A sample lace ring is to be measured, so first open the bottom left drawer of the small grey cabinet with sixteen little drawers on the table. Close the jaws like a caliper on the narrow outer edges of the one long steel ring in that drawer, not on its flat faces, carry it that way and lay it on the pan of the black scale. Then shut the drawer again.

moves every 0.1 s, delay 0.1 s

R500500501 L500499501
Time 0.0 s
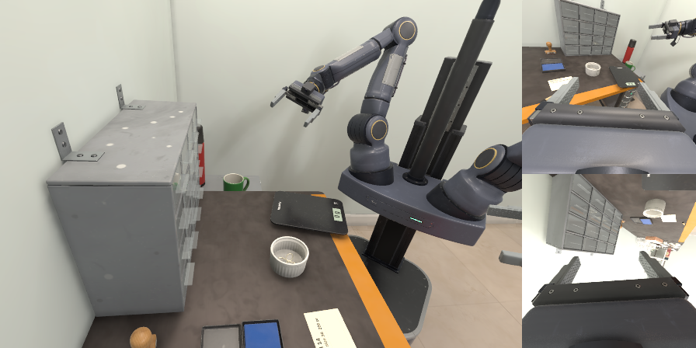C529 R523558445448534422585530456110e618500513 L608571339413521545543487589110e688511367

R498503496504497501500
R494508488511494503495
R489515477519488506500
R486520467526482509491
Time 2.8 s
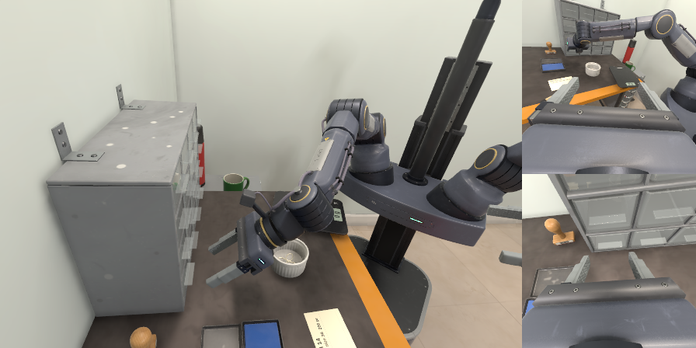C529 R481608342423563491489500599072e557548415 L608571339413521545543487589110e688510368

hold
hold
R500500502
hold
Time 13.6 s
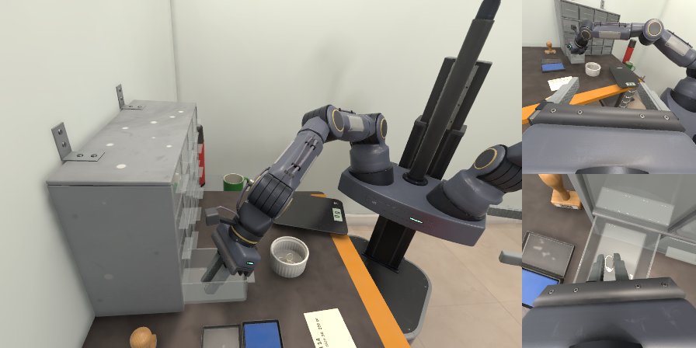C529 R480620339452583473452500588017e544556423 L608571339413521545543487589110e688511368

R505478501
R508468502
R509462502
R509463502
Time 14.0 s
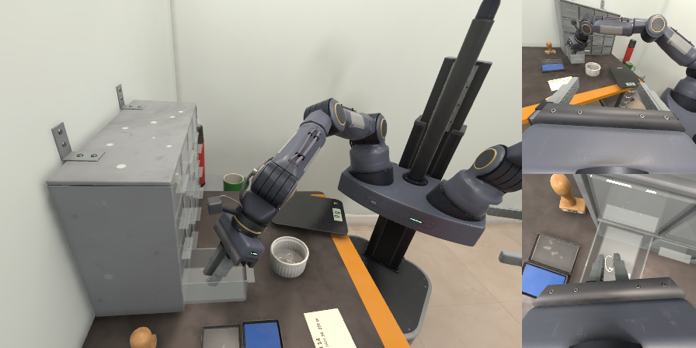C529 R482610339452583474452500588017e546549424 L608571339413521545543487589110e688510368

R507476502
hold
hold
R500500501
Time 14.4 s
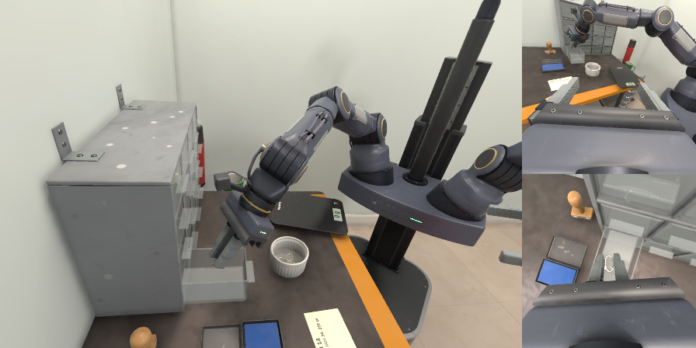C529 R484602339452584474452500588017e547545425 L608571339413521545543487589110e688510368

R502498501
R510496502
R520493505
R531491514
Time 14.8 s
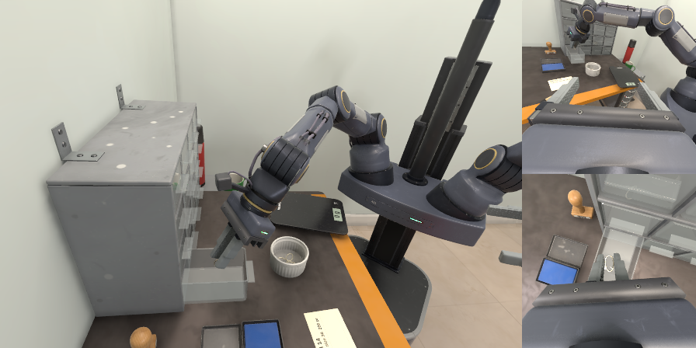C529 R487601340452584474452500588017e548541427 L608571339413521545543487589110e688510368

R536492525e504461527
R534495536
R527500541
R525502544
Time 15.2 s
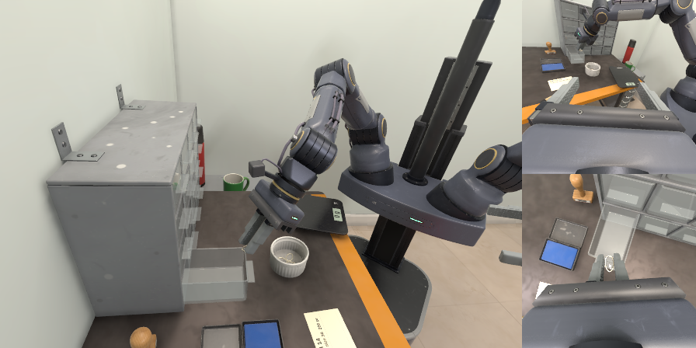C529 R501599351451583473452500588017e551523440 L608571339413521545543487589110e688511368

R525502545
R525501545
R525501544
R524502543
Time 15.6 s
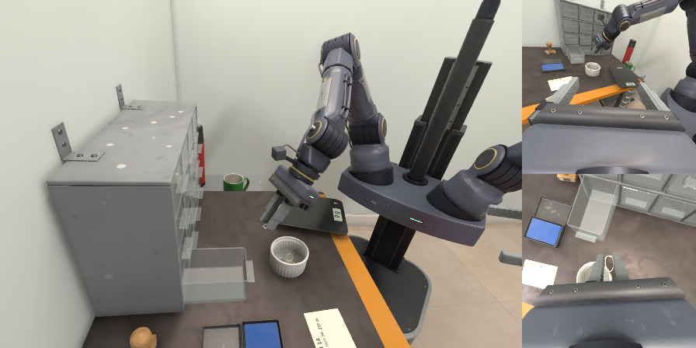C529 R511599370452583473452500588017e556511455 L608571339413521545543487589110e688511368

R524502543
R524502544e510485531
R525502544
R524504544
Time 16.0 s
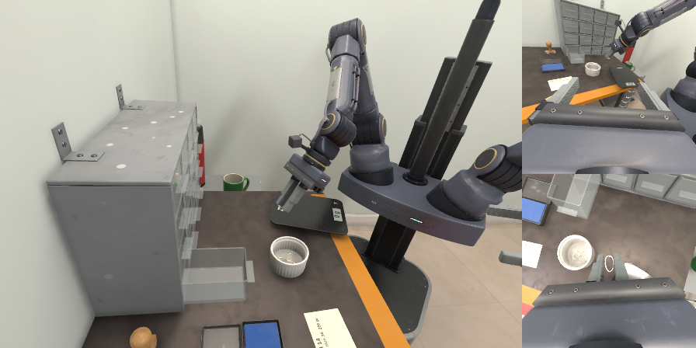C529 R522600389452583473452500588017e562503468 L608571339413521545543487589110e688511368

R523506541
R521512538
R519518533
R515523526
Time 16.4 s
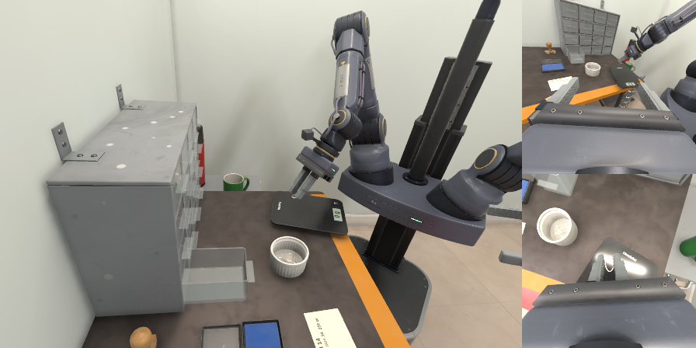C529 R531605406452583473452500588017e566500477 L608571339413521545543487589110e688511367

R512527519
R509526513
R506520508
R503513505
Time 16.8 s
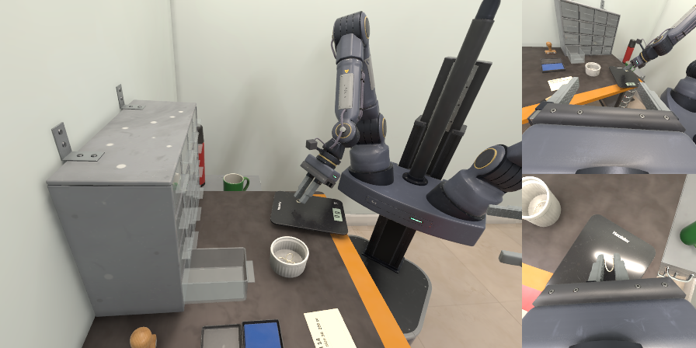C529 R536615413452584474452500588017e564502472 L608571339413521545543487589110e688511367

R501507502
R500504501
R500503501500500500511
hold
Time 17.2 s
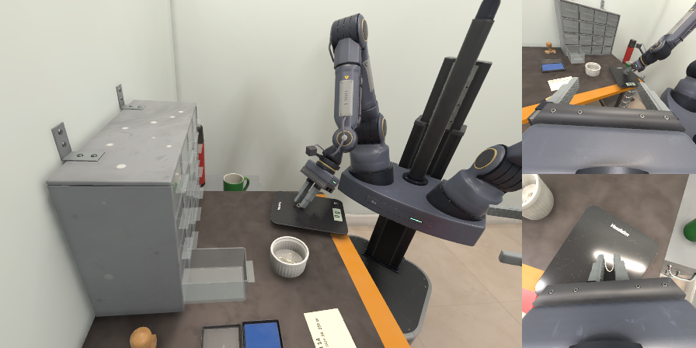C529 R536619414452583474452500588017e562503470 L608571339413521545543487589110e688511368

hold
hold
R500500500
R500496500
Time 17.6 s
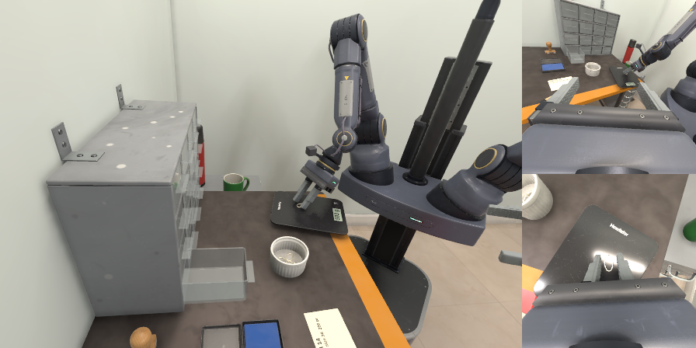C529 R536619414452583474452500588028e562503470 L608571339413521545543487589110e688511367

R500489499
R498477497
R497471495
R498480496
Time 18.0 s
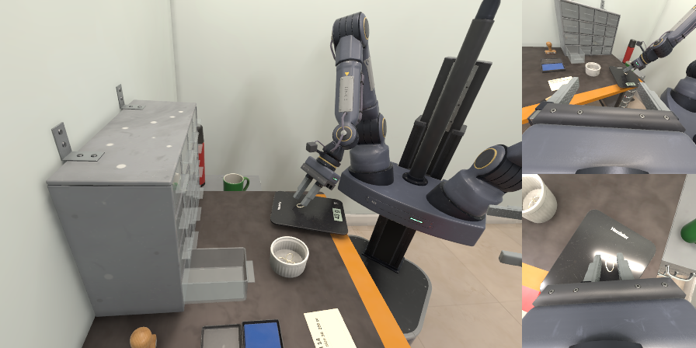C529 R536612413452584474452500588028e567500477 L608571339413521545543487589110e688511368

hold
hold
hold
R496493491500502500500
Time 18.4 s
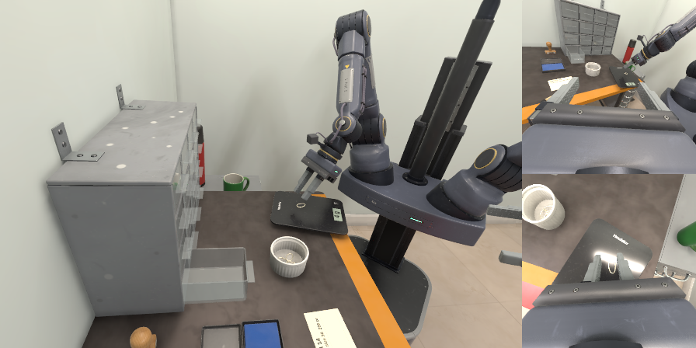C529 R535609412452584474452500588028e567500478 L608571339413521545543487589110e688511367

R492487479500504500500
R488484467500506500500
R485484460500508500500
R484487455500509500500
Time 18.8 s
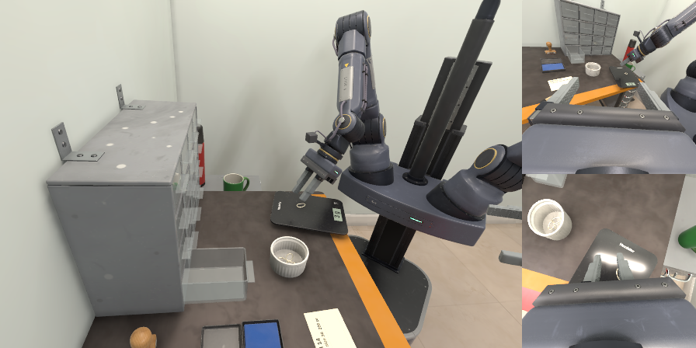C529 R531604402450584477458500591028e565501470 L608571339413521545543487589110e688511368

R484491455499508501500
R483496454499507501500
R483500454500507501500
R484503454500507501500
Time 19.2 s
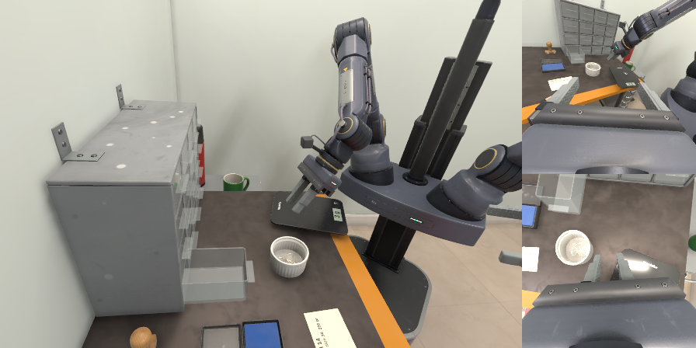C529 R524601381448584484470500595028e561508453 L608571339413521545543487590110e688510368

R483504453499507501500
R482504454499508501500
R483504455499508500500
R482505456499507500500e495539460
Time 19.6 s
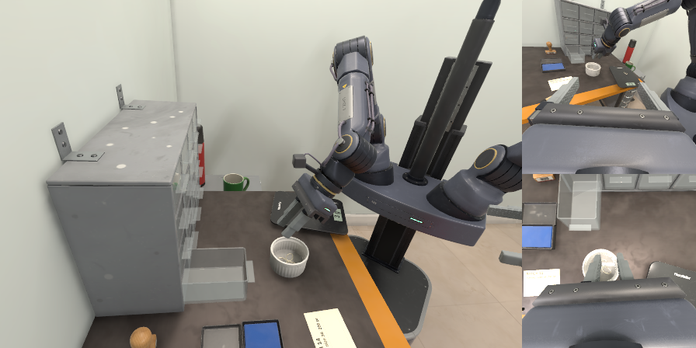C529 R517603361446583490481499598028e560521434 L608571339413521545543487590110e688510368

R480507460499505501500e495541463
R475512473499504501500
R472515486
R470511495499500502500
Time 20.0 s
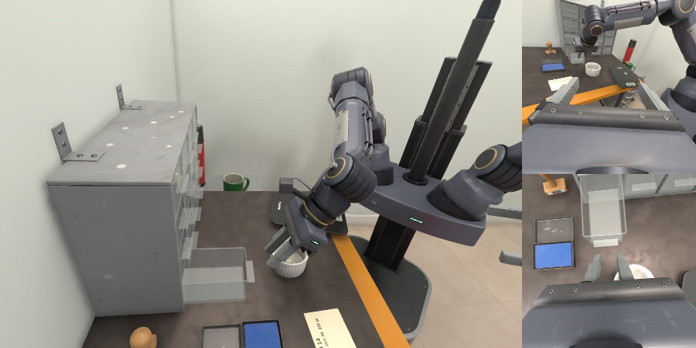C529 R507608346445583494489500599028e557537422 L608571339413521545543487589110e688510368

R470504497499500503500
R464501497499500508500
R458501497498500513500
R455500496498500515500
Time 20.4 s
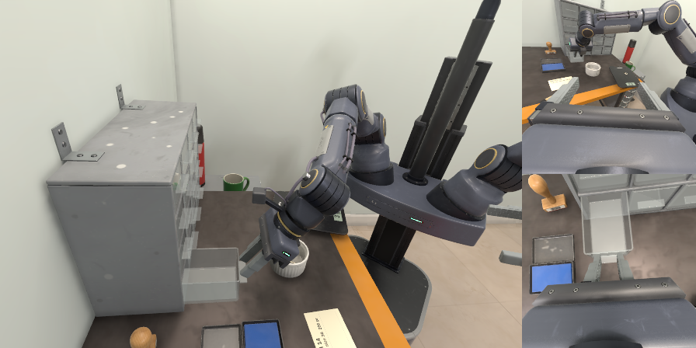C529 R493610344439579493489500599028e555545418 L608571339413521545543487589110e688510368

R455499496498500515500
R461499497498499513500
R468499498499499511500
R478499499499500506500
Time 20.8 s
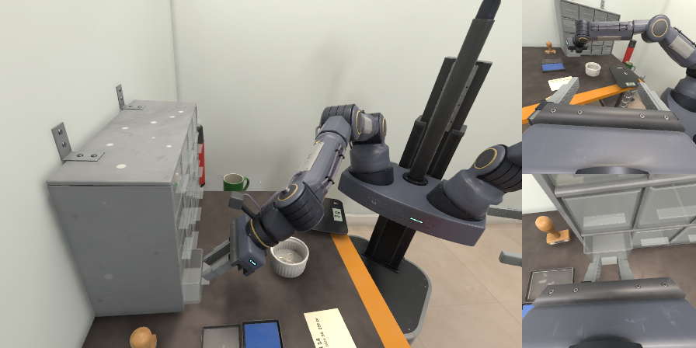C529 R475611342424565491488500599028e554556415 L608571339413521545543487589110e688510368

R487500499
R495499500
R499499501
hold
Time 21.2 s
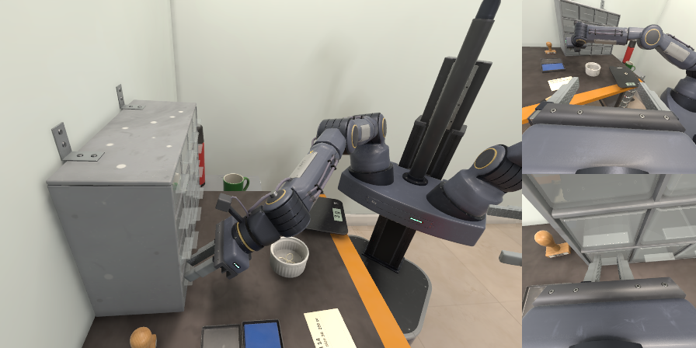C529 R470611341422562491489500599028e553561414 L608571339413521545543487589110e688510368

hold
R508497502500500500506
R518493504500500499534
R533486505500500495500
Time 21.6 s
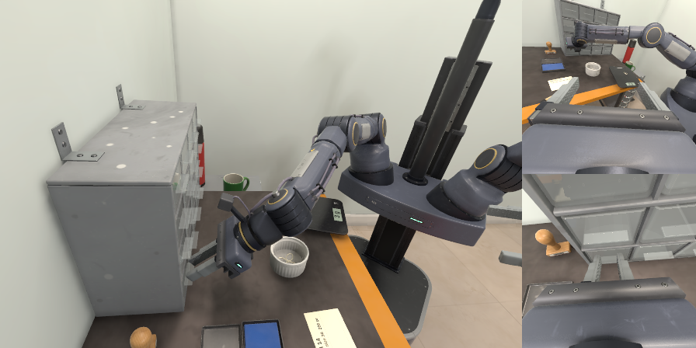C529 R472610341422562491488500599028e554559414 L608571339413521545543487589110e688510368

R543479507501500489540
R546475506502500484540
R543476506502500483540
R536480505502500485535
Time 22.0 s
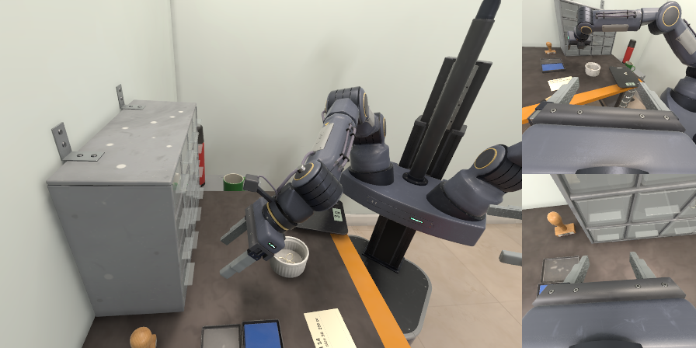C529 R492600343436576492488500599090e557539420 L608571339413521545543487589110e688510368

R527484504502500488500
R513492502
R504497502
hold
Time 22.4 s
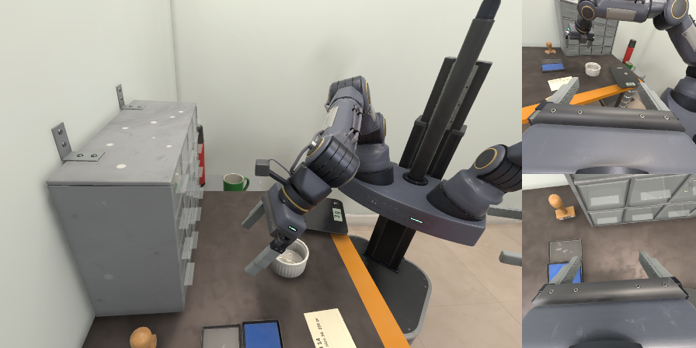C529 R499596344444583494488500599110e557537422 L608571339413521545543487589110e688510368

hold
hold
hold
hold
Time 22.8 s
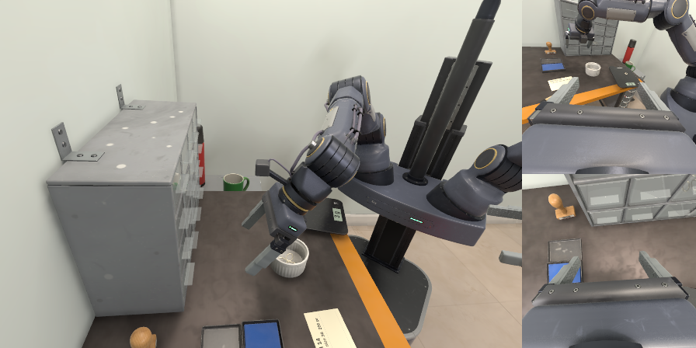C529 R499596344444583494488500599110e557537422 L608571339413521545543487589110e688510368

hold
hold
hold
hold
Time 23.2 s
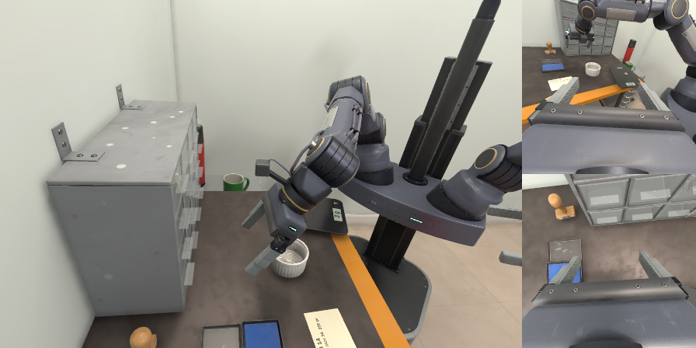C529 R499596344444583494488500599110e557537422 L608571339413521545543487589110e688510368

done
